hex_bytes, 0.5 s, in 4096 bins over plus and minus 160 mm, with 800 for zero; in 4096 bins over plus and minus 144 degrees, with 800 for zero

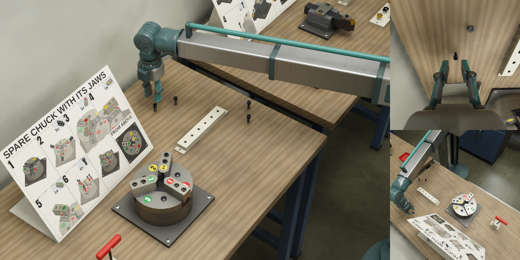R -141 1315 1432, 0 100 0, 80 0 -60, 28. Base. Camera 1390, 0 72 70, 100 1 0

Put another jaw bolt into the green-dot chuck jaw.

81481790E800801750B60800800800
